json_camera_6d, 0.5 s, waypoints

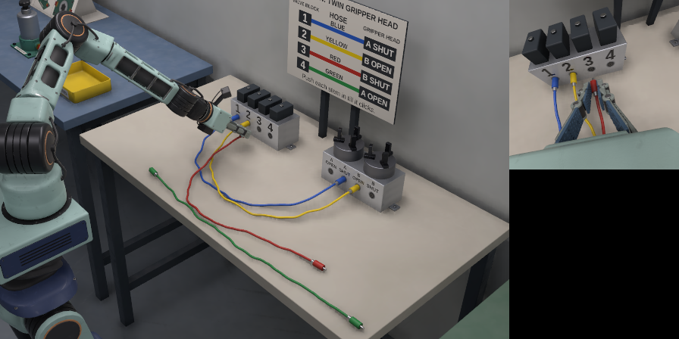R -37 -115 2083, 57 25 78, 67 42 -62, 14. Base. Camera 1156, 0 -82 -57
{"arm": {"position": [-0.037, -0.115, 2.083], "rotation": [0.484, -0.872, -0.073, 0.666, 0.421, -0.616], "gripper": 0.014}, "base": [0.000, 0.000, 0.000]}

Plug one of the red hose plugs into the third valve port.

{"arm": {"position": [-0.025, -0.117, 2.093], "rotation": [0.482, -0.873, -0.077, 0.665, 0.422, -0.616], "gripper": 0.000}, "base": [0.000, 0.000, 0.000]}
